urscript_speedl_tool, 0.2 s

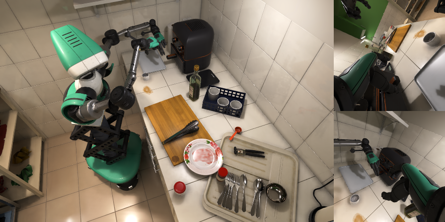R -131 780 1156, -4 92 39, 61 -28 74, 54, tips 15 12 124, 24 81 125, 6 82 126, -10 40 66, -22 39 59. L -69 965 1397, 39 88 -25, -7 30 95, 93, tips 15 5 124, 24 -102 125, 6 -103 125, -10 -40 66, -21 -39 60. Base. Camera 1123, -3 77 63, 100 4 0

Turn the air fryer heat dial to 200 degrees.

speedl(in_tool([0.000, 0.000, 0.000, 0.00, 0.00, 0.00]), a=5) # right
rq_move(112) # right
set_thumb([0.000, 0.000, 0.000]) # right
set_index([0.000, 0.000, 0.000]) # right
set_middle([0.000, 0.000, 0.000]) # right
set_ring([0.000, 0.000, 0.000]) # right
set_little([0.000, 0.000, 0.000]) # right
speedl(in_tool([-0.017, 0.019, -0.019, -0.12, -0.42, 0.07]), a=5) # left
rq_move(69) # left
set_thumb([0.000, -0.023, -0.003]) # left
set_index([0.000, 0.039, 0.000]) # left
set_middle([0.000, 0.035, 0.000]) # left
set_ring([0.000, 0.000, 0.000]) # left
set_little([0.000, 0.000, 0.000]) # left
set_base([0.000, 0.000, 0.00])
